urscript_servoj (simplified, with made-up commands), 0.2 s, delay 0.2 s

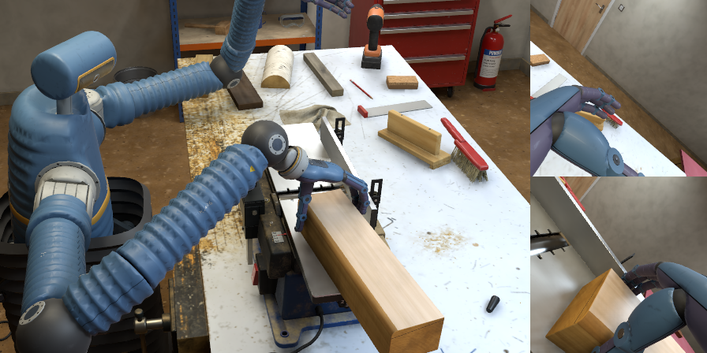R joints -4 101 43 116 90 -70 24, 610 -503 254, 19 -7 -98, 97 18 18, 114, tips 15 -24 140, 23 105 143, 6 104 142, -10 105 137. L joints 94 30 -30 105 55 -92 126, 758 113 484, 46 -86 -22, -80 -51 33, 116, tips 15 27 139, 23 -111 142, 6 -111 142, -11 -112 137. Torso joints 238. Camera 317 -1526 1037, 13 83 -55, 99 -16 0
right: servoj([-0.0751, 1.7645, 0.7440, 2.0301, 1.5642, -1.2176, 0.4176])
right: rq_move(6)
right: set_thumb([0.015, -0.024, 0.140])
right: set_index([0.023, 0.105, 0.143])
right: set_middle([0.006, 0.104, 0.142])
right: set_ring([-0.010, 0.105, 0.137])
left: servoj([1.6371, 0.5292, -0.5152, 1.8334, 0.9654, -1.6068, 2.1904])
left: rq_move(0)
left: set_thumb([0.015, 0.027, 0.139])
left: set_index([0.023, -0.111, 0.142])
left: set_middle([0.006, -0.111, 0.142])
left: set_ring([-0.011, -0.112, 0.137])
set_torso([0.238])

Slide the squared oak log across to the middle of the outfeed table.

right: servoj([-0.0755, 1.7656, 0.7438, 2.0293, 1.5647, -1.2172, 0.4175])
right: rq_move(19)
right: set_thumb([0.015, -0.025, 0.140])
right: set_index([0.023, 0.098, 0.141])
right: set_middle([0.006, 0.096, 0.142])
right: set_ring([-0.010, 0.097, 0.137])
